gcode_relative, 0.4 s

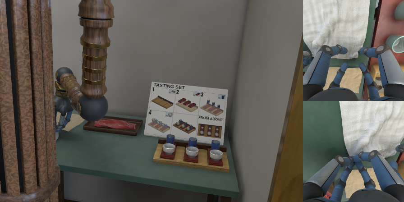R 474 106 44, 0 17 -99, 71 70 12, 0, tips 0 -4 177, 13 -1 169, 4 16 175, -12 6 179. L 464 274 67, 1 0 -100, -71 71 -1, 60, tips 0 40 179, 40 0 179, 0 -40 179, -40 0 179. Base. Camera -776 -558 617, 95 14 -28, 17 -98 6

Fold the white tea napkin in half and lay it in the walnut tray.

T1 G91 G1 X-0.7 Y0.6 Z-4.1 A2.0 B0.1 C-0.1 S0.0
T2 G91 G1 X-0.7 Y-2.1 Z0.3 A0.0 B0.0 C0.0 S59.6
